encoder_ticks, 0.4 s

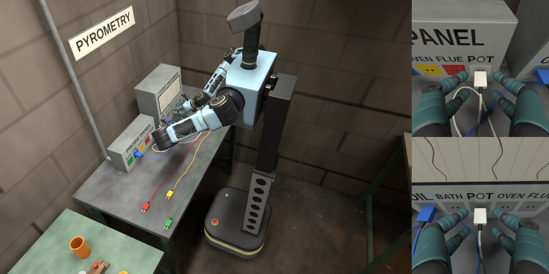R joints 56 44 -108 103 -12 -60 -161, 519 -175 928, 81 0 -58, 0 -100 0, 38, tips 19 -27 131, 19 27 131, -19 27 131, -19 -27 131. L joints 60 25 -113 95 -5 -69 -158, 519 74 928, 82 -1 -58, -1 -100 1, 39, tips 19 28 131, 19 -27 131, -19 -27 131, -19 27 131. Torso joints 869. Base. Camera -180 979 1988, 29 -65 -70, -92 -40 -1
2688,2552,822,3216,1908,1368,217,38,19,-27,131,19,27,131,-19,27,131,-19,-27,131,2733,2337,765,3130,1989,1260,256,39,19,28,131,19,-27,131,-19,-27,131,-19,27,131,869,0,0,2048

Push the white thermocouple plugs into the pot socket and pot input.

2688,2552,822,3216,1908,1368,217,39,19,-28,131,19,27,131,-19,27,131,-19,-27,131,2733,2337,765,3130,1989,1260,256,26,19,21,131,19,-21,131,-19,-9,131,-19,10,131,869,0,0,2048
